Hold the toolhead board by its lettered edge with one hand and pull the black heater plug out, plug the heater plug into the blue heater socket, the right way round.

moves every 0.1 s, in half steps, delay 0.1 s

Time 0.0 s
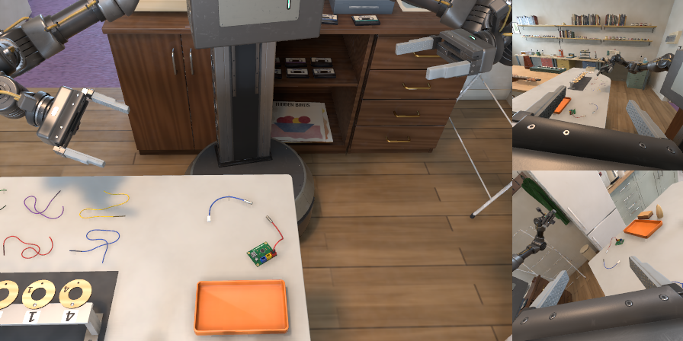C546 R436643407594527480470540413110e359643481 L576609425403508479481519596110e649629502

hold
R500504500 L500504500
R500518500e500518500 L500516500e500518500
R500534500e500536500 L500534500e500536500
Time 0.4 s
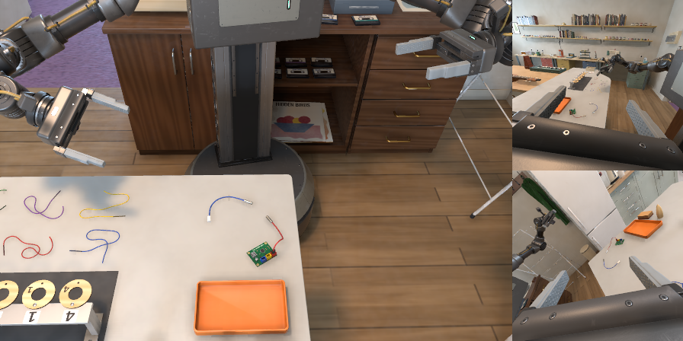C546 R436644407594527480470540413110e359644481 L576610425403508479481519596110e649630502

R500552500e500550500 L500552500e500550500
R500558500e501552503 L501558498e501552503
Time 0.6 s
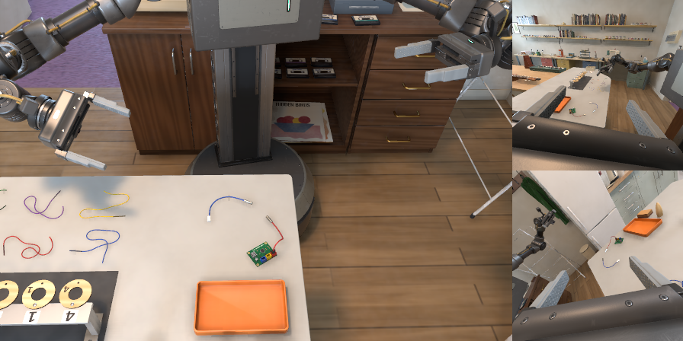C546 R436647408594527480470540413110e359646481 L576613426403508479481519596110e649632502

R500558500e501550503 L500556500e501552503
R500550500e500550500 L499552502e499550502
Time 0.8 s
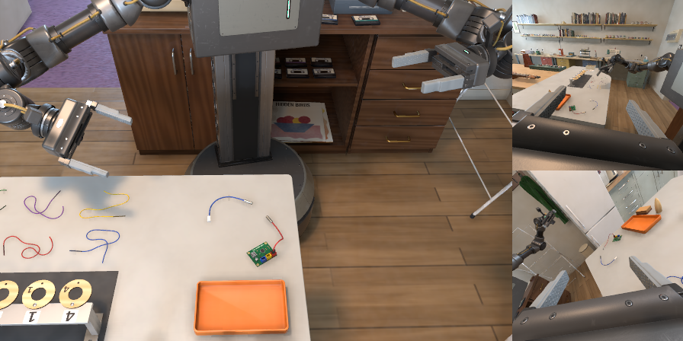C546 R436654407594527480470540413110e359654482 L576620425403508479481519596110e649639502

R500546500e500548500 L500548500e500548500
R500546500e500548500 L500546500e500548500
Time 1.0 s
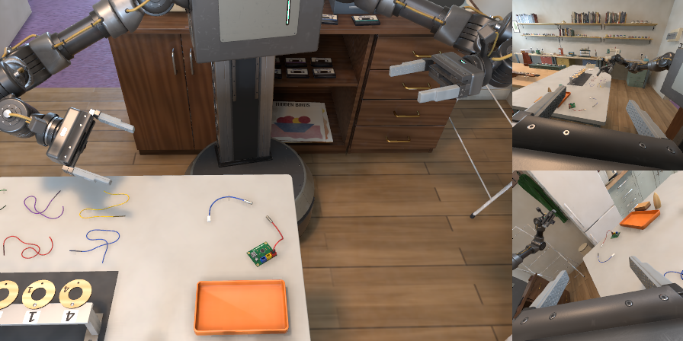C546 R436657407594527480470540413110e359656482 L576624425403508479481519596110e649642502

R500542500e500546500 L502540501e501546498
R500530500e499538497 L500530500e499538497
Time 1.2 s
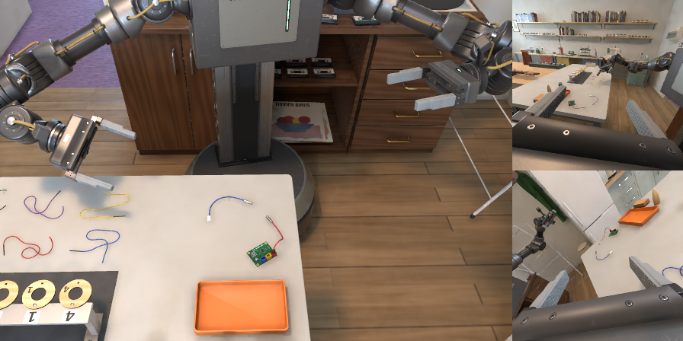C546 R436663407594527480470540413110e359663482 L576629425403508479481519596110e649649502

L500514500
hold
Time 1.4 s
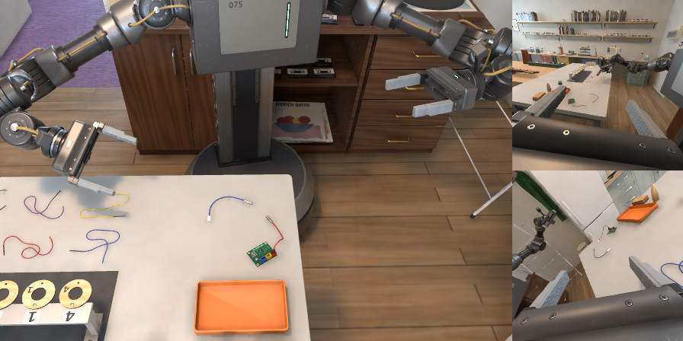C546 R436666407594527480470540413110e359665481 L576632425403508479481519596110e649651502

hold
hold
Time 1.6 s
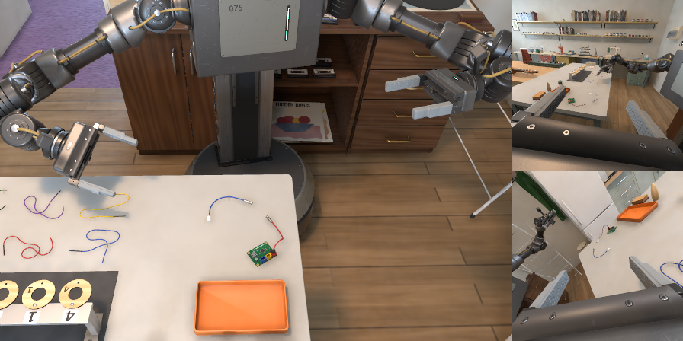C546 R436666407594527480470540413110e359665481 L576632425403508479481519596110e649651502

hold
R513500490497496503500 L487508490503492499500
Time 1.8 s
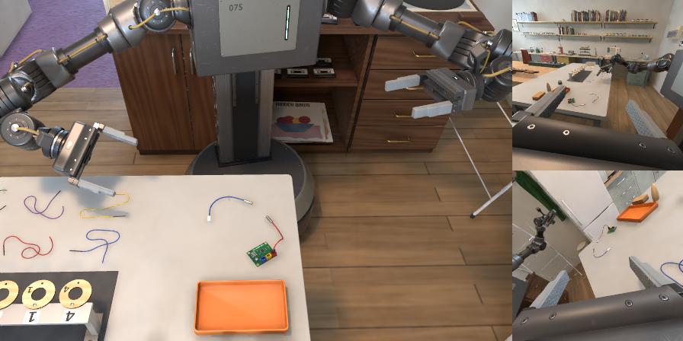C546 R436666407594527480470540413110e359665481 L576632425403508479481519596110e649651502

R528500479493490506500 L472516480507482499500
R544500466490486509500 L456526469509472499500
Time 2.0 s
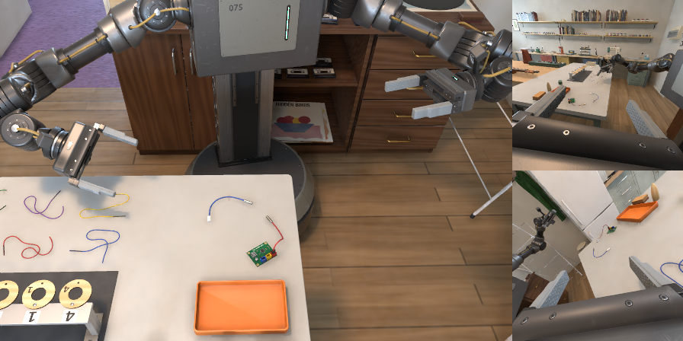C546 R436666407594528481471540413110e359665480 L576632425403508478480518596110e649652502

R553502459489482511460 L449534462512464498460
R556502454489482511460e546472415 L443534459513460499460
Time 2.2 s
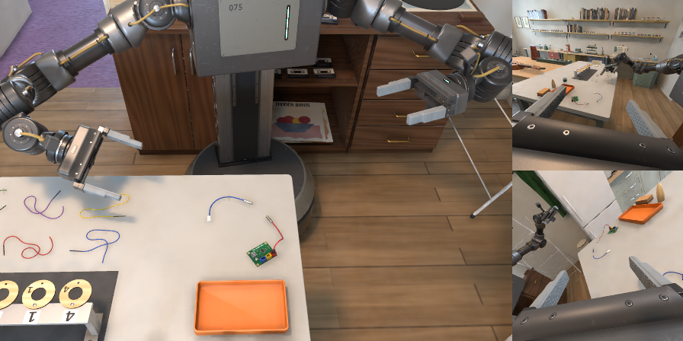C546 R442666403594530485475535410110e364663470 L570635421406510467469515594110e647657502

R556500452488482513460e546460419 L442534461513460499460
R554500453487482512460e543448421 L442532461513460499469
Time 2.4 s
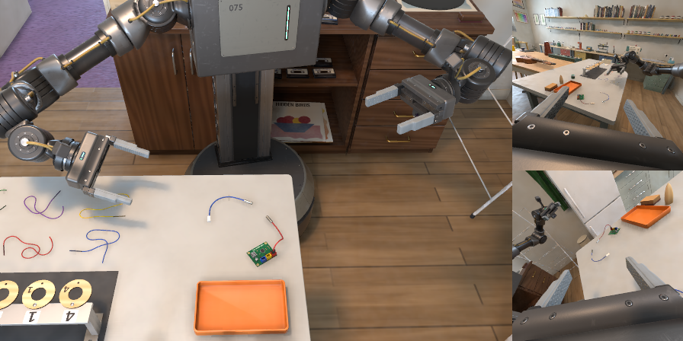C546 R447666398594533491480531407085e369659462 L565639417411513455456511589086e645661500

R556498454487480512460e548442425 L442534461512460498500
R556498452487480512460e554436427 L442534461513460499500
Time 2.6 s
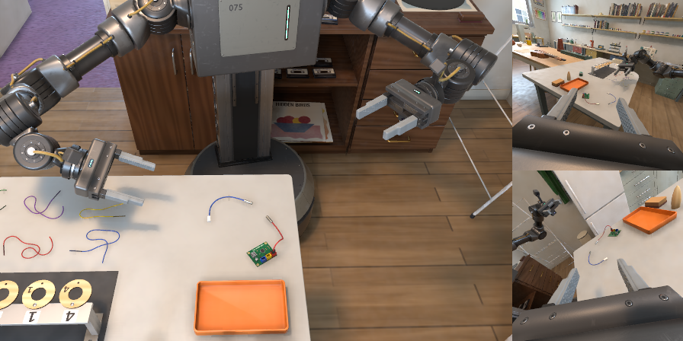C546 R453666394593536495485526405056e373654455 L559642413418515445445507583062e643663498

R556500452488482514465e559432429 L443536464513460499500
R556500452486482514500e564430433 L445534465513460499500
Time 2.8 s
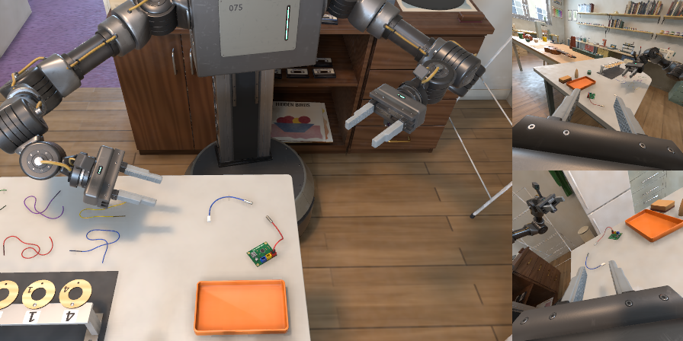C546 R457666390592539499489523403034e376651451 L555645410424517438437505578062e641664496

R556502454487482512500e571434436 L445536465512460498500
R556504454487482512500e581434440 L445534465512460496500
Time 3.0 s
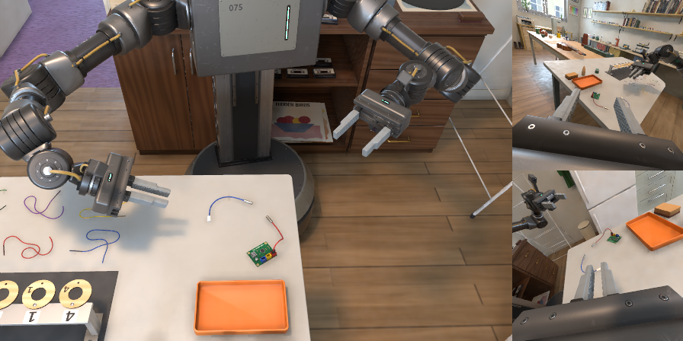C546 R463666384590544504496517401014e386641441 L549649406435521427425501567062e634667488

R558504453488482513500e593428441 L443534464514460497500
R558504453488482513500e603426445 L443534466514460497500
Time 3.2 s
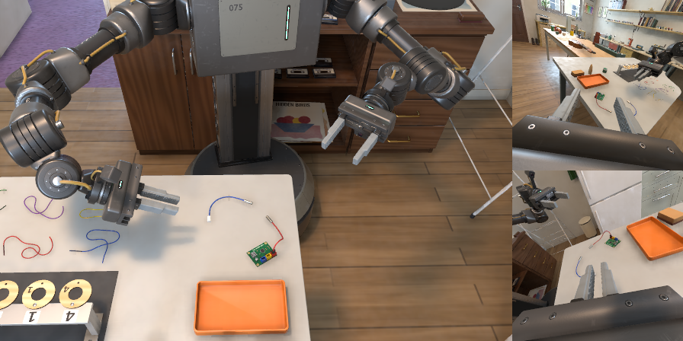C546 R467666381589546507500514401014e390638439 L545651403443524422419499559062e631667485

R559506455488482513500e610430452 L445538466513460499500
R559508457488484513500e617440462 L447536465513460499500
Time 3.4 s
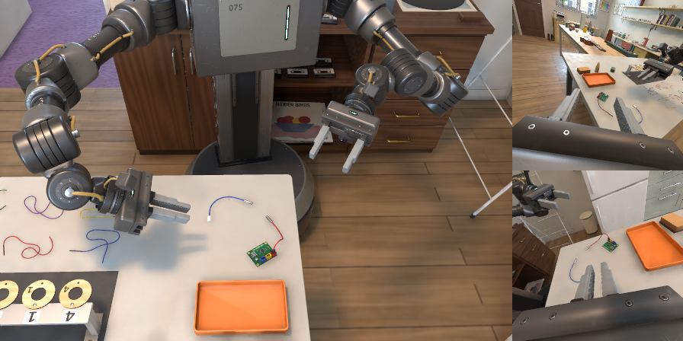C546 R475667375586551511508509401014e405627431 L538656399456529415411497545062e619666474

R560510460487484512500e627456465 L447536465514460497500
R554510464489486511500 L447536465512460496500
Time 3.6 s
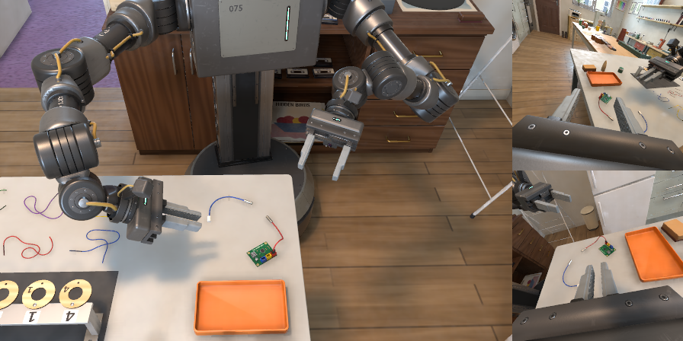C546 R480667371583554514513505401014e418622428 L533659396468533411406495533062e610664467

R546510471490488509500 L448536468512462496500e367470435
R532508481495492507500 L454530470512468498500e381460447
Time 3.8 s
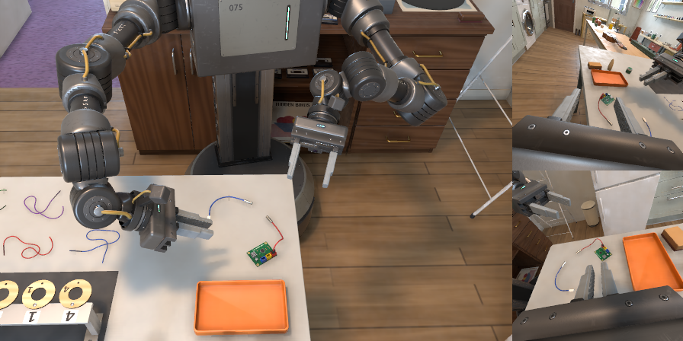C546 R484668369581557515517503401014e424621426 L529662393477536410403495523062e604663464

R517506490497496503500 L457524478510474497500e410406450
R509504493 L466522482510478497500e436354456
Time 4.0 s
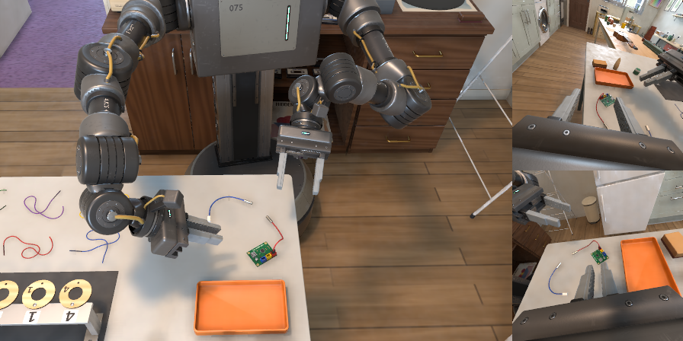C546 R488668366579559517520501402014e431620426 L524665390487539409401495512062e592660459

R508502497497498501500 L470524479510476497500e425330467
R505502498 L468532472512468498500e385352479
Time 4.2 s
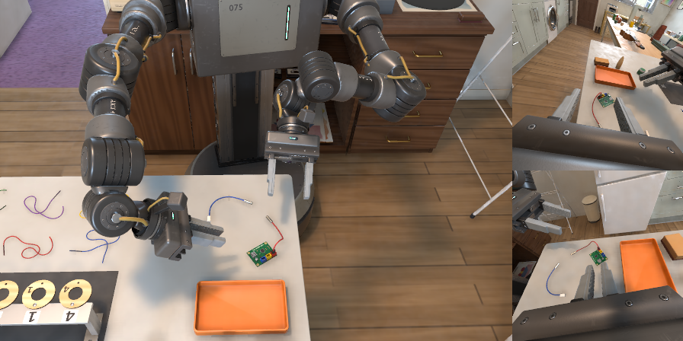C546 R489669366578560517521500402014e434621425 L520667388495542409400496503062e582639453

L461538464513462499500e350390491
L454540464514458497500e335442506
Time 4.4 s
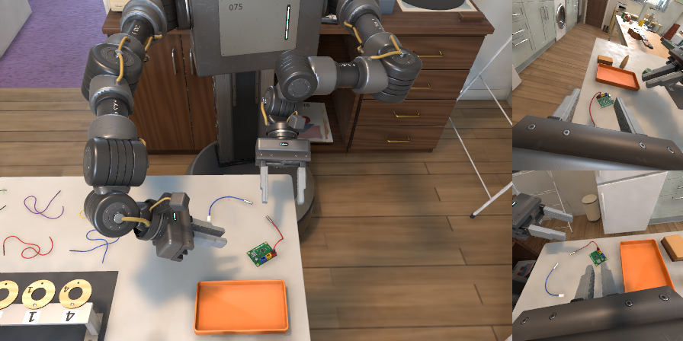C546 R489669365578560517522500402014e434621425 L518670386502544410400496495062e577632452

L452538465513460499500e342476517
L454534470513466501500e364516520
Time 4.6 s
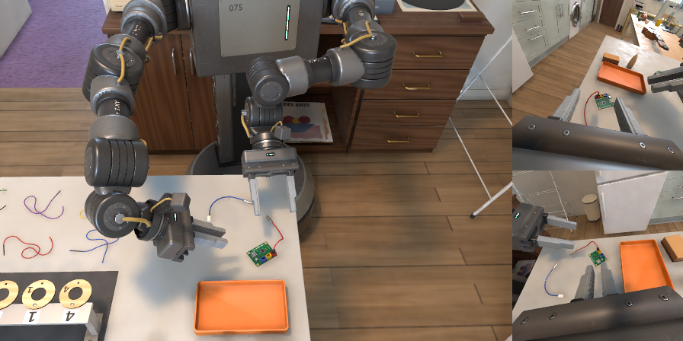C546 R489669365578560517522500402014e435621425 L512674381518549415402498478062e553624453

L452526476508476501500e399558519
R502500501 L459522485506486502500e449598509
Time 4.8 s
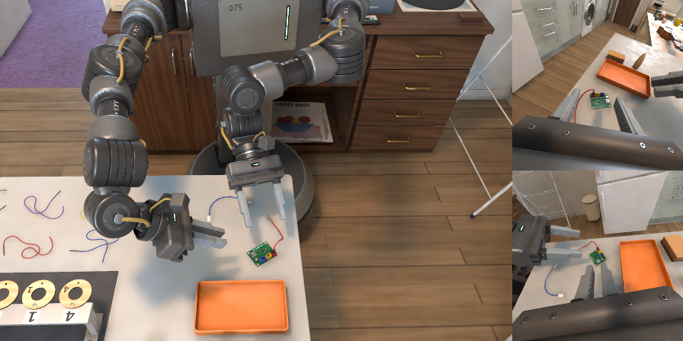C546 R489669365578560517522500402014e435621425 L508677378527551419405498468062e542628455

L488522493506488500500e487608505
L510518496507490499500e506582502
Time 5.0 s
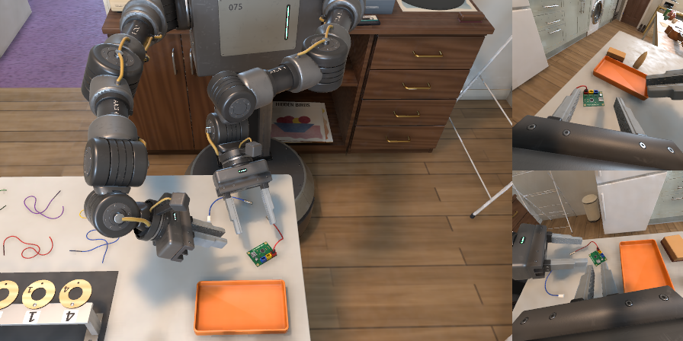C546 R489669365578560517522500402014e435621425 L504678377529552420406498465062e540633455

Le508542501
hold
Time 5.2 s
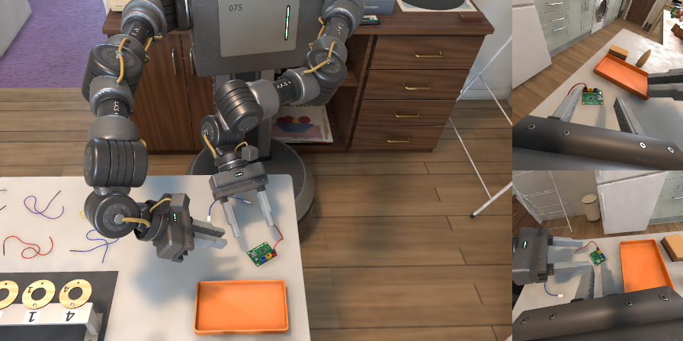C546 R489669365578560517522500402014e435621425 L505680376533555423408500460062e540643456

hold
hold
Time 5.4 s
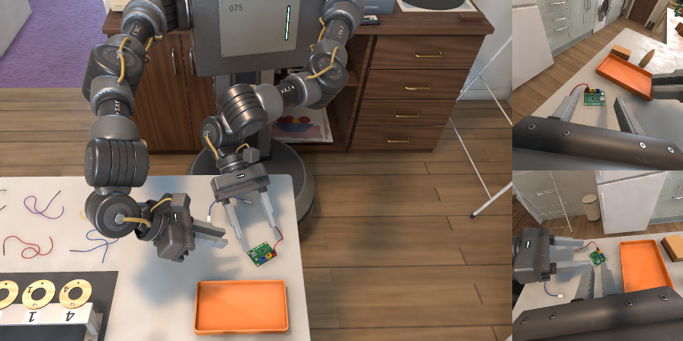C546 R489669365578560517522500402014e435621425 L505680376533554423408500460062e541643456

hold
hold
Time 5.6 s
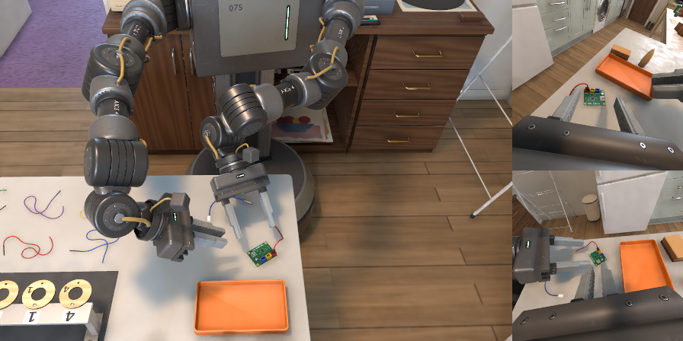C546 R489669365578560517522500402014e435621425 L505680376533554423408500461062e541643456

hold
L502512496500496500496e501518503
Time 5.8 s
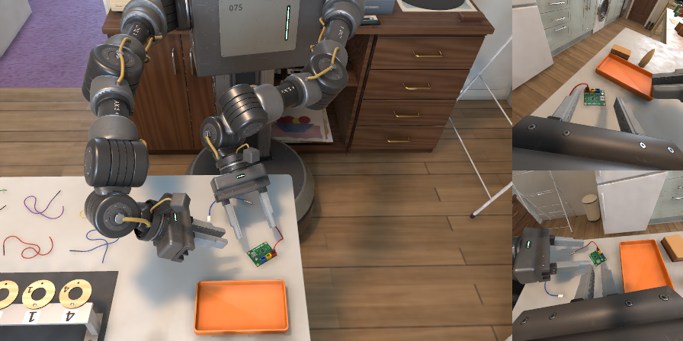C546 R489669365578560517522500402014e435621425 L505680376533554423408500461062e541643456

L505526489500492500500e500528504
L508540481500488500500e500538506
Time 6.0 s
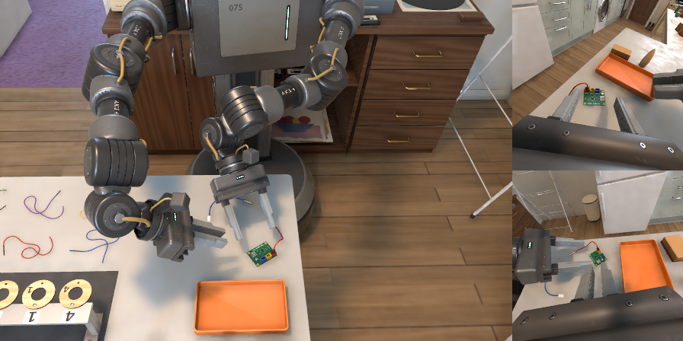C546 R489669365578560517522500402014e435621425 L505681376534554424409500459062e541644456

L510544476500484500500e497540507
L512536477500484500500e500538506
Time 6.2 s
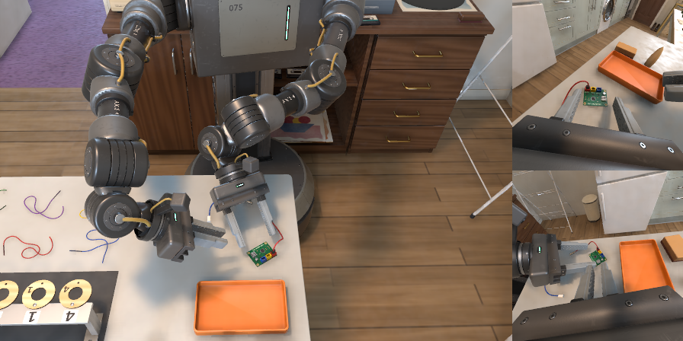C546 R489669365578560517522500402014e435621425 L506686373539555426411500454058e540649457

L514524482498486499500e502532505
L512510487497492501500e506520502
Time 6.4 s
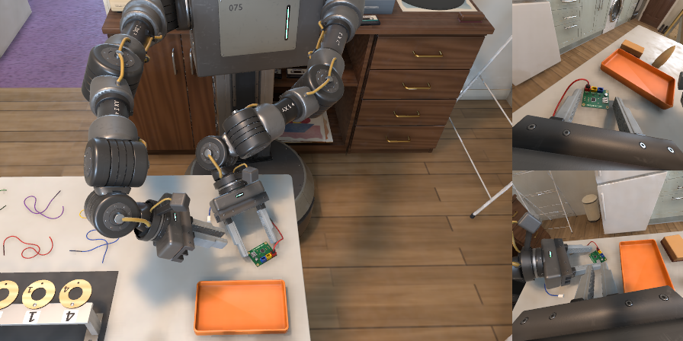C546 R489669365578560517522500402014e435621425 L508689371543555428414501449058e540652457

L507506492e506512502
L504502495500498500500e502506501
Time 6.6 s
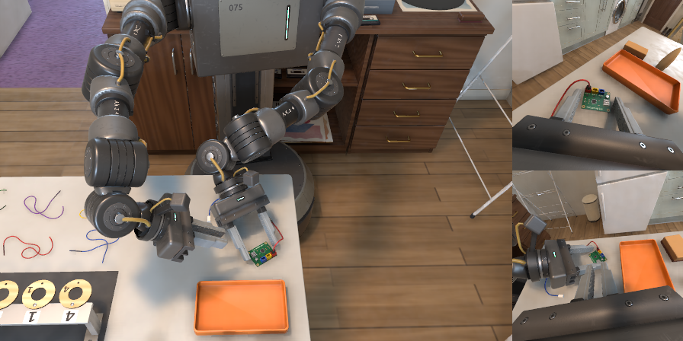C546 R489669365578560517522500402014e435621425 L508690370544555429415500447058e540654458

L503502497500500500460
L503502499500500500460
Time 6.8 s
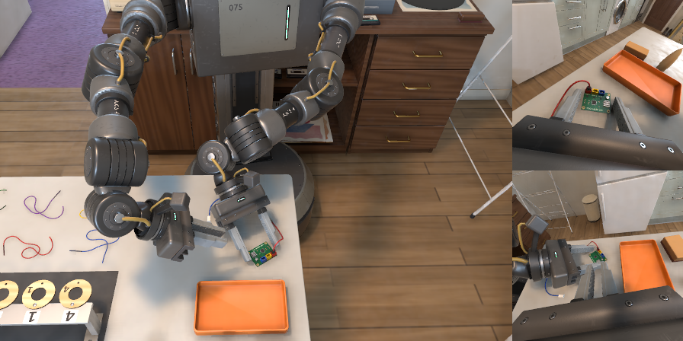C546 R489669365578560517522500402014e435621425 L508690370544555429415500447058e540654458

L503502499500500500460
L501502498500500500460
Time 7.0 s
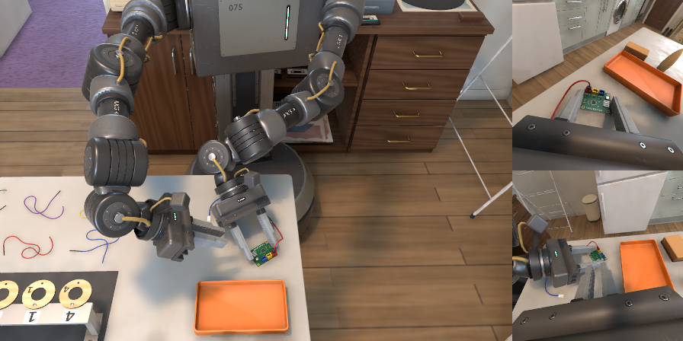C546 R489669365578560517522500402014e435621425 L509690370544555429415500447049e541654458

L501502498500502500490
L500500500500510500490
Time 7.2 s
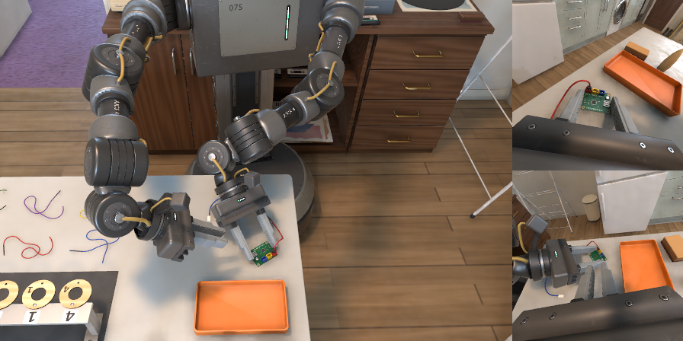C546 R489669365578560517522500402014e435621425 L509690370544554429415500447049e541654458

L501498503500520500490
L501498503500530500500
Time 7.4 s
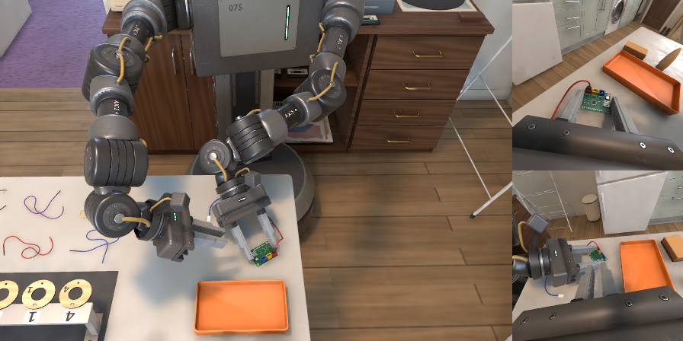C546 R489669365578560517522500402014e435621425 L509690370542554427413500450049e542655457

R504500502 L502498505500536500500
R520506504 L501500507500536500500
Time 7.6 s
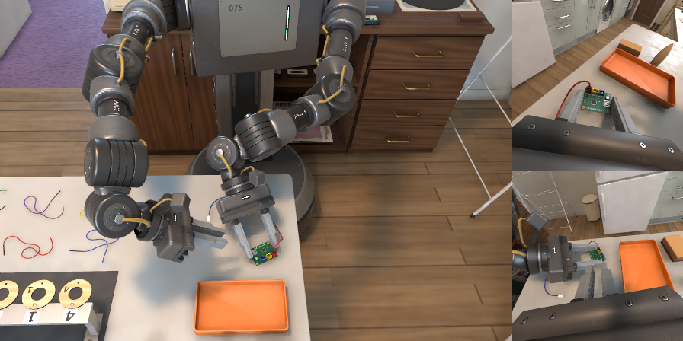C546 R490669365578560517522500402014e435621425 L509689371531554422407500463049e551658456

R540518508 L501500507500534500500
R562530512 L500502504500528500500
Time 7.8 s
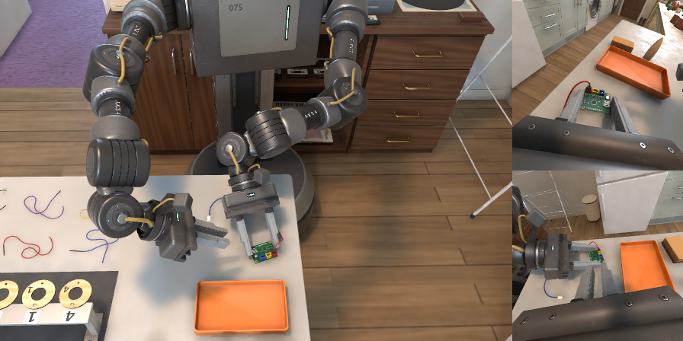C546 R493670366578560517522500402014e436622425 L509689372522554419404500474049e558659456

R570540514e529528497 L501504503500520500500
R567542515e535532495 L499508502
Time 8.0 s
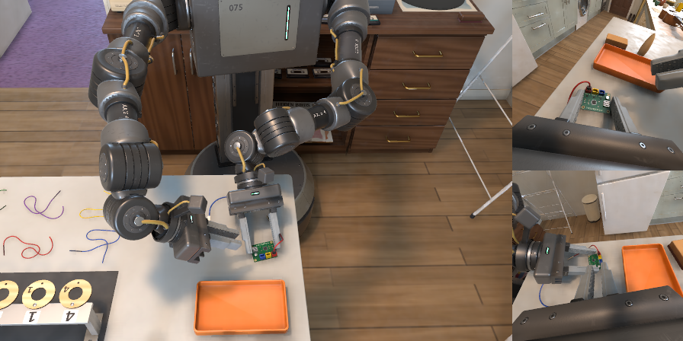C546 R500674367578560517522500402014e438624425 L509690372516554417402500481049e562659455

R556540512e529530499 L501516503500504500500
R540532508 L501520503
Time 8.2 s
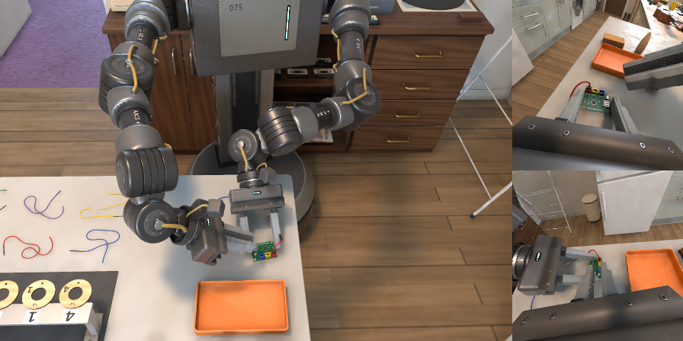C546 R505678369578560517522500402014e441627424 L509690372515553417402500482049e563659455

R524524504 L502524501
R513514499 L500526500506500500500
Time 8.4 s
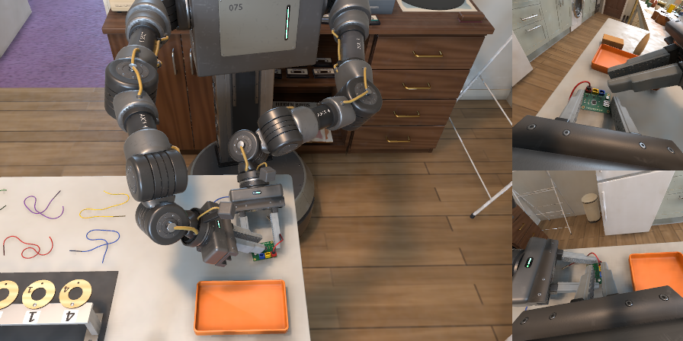C546 R508680370578560517522500402014e443629424 L509690372515552416401500483049e564659455

hold
hold
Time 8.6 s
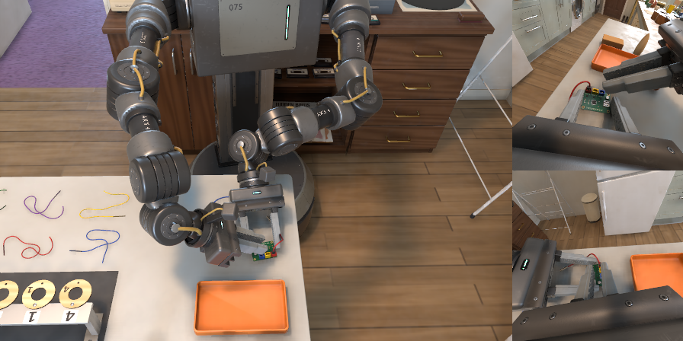C546 R509681370578560517522500402014e443629424 L509690372515552416401500483049e564659455

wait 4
L502526501
hold
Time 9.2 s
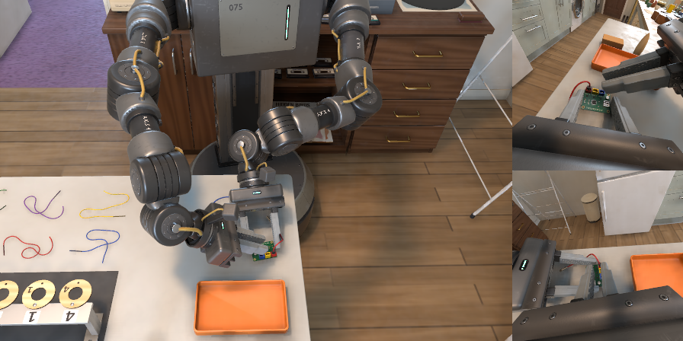C546 R509681370578560517522500402014e443629424 L509690372515552416401500483049e564659455

R500504496
hold
hold
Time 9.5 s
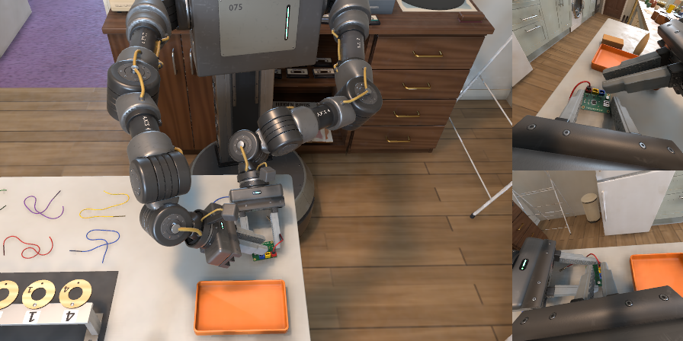C546 R509681369578560517522500402014e443629424 L509690372515552416401500483049e564659455

R510514496501502498500
R519522497500504494500
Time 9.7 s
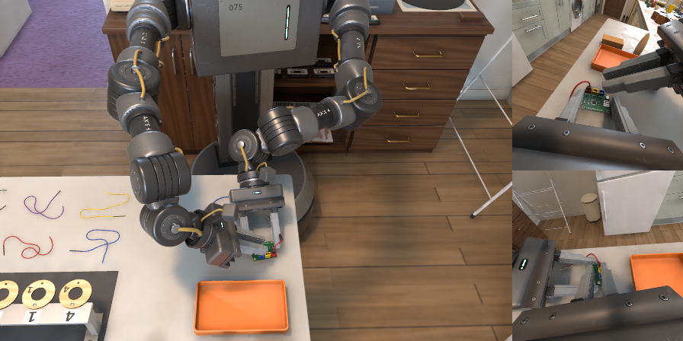C546 R509681369578560517521499402014e443630424 L509690372515552416401500483049e564659455

R526526500
R523522501499502497500
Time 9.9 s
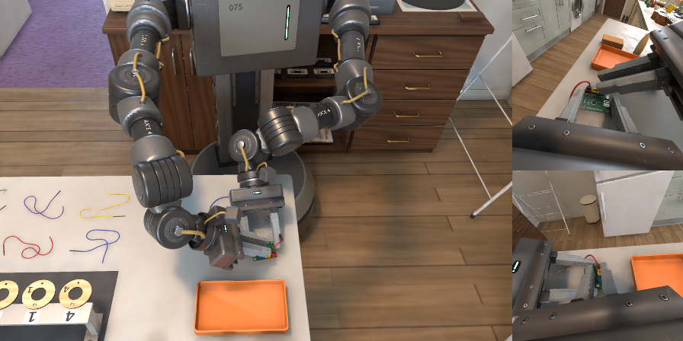C546 R511683369580558516520499402014e443631424 L509690372514552416401500483049e564659455

R521516502
R515512500
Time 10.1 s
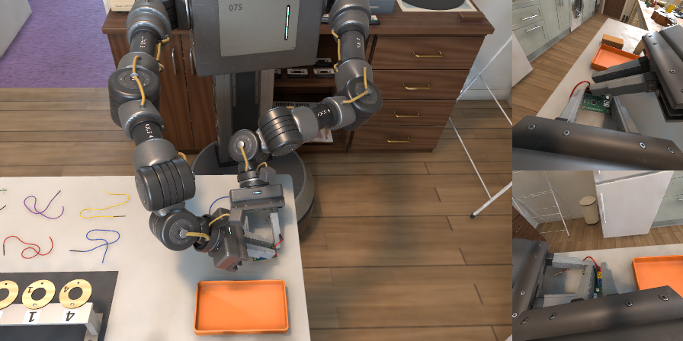C546 R514685370580558515520498402014e443634424 L509690372514552416401500483049e564659455

R510506497
R505504498
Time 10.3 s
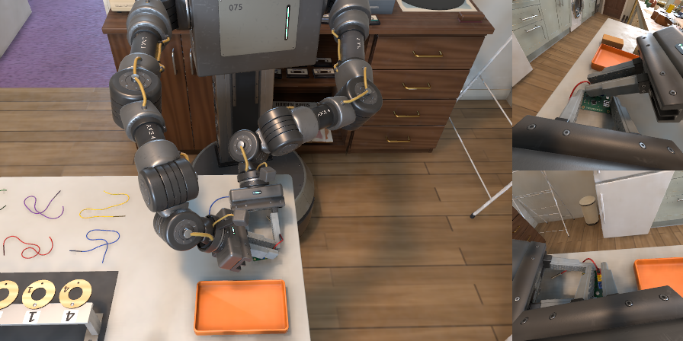C546 R514686370580558515520498402014e444634424 L509690372514552416401500483049e564659455

hold
hold
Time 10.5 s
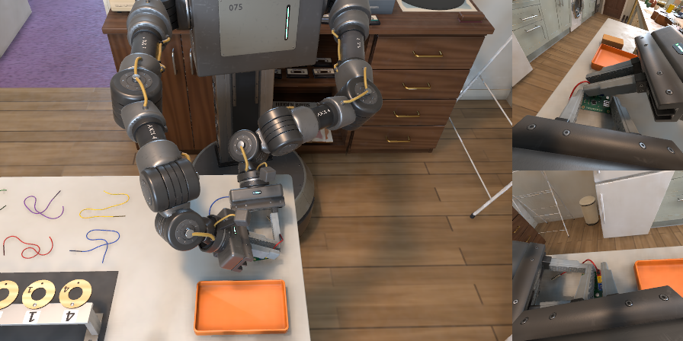C546 R515686370580558515520498402014e444634424 L509690372514552416401500483049e564659455

hold
R502504496500500500487
hold
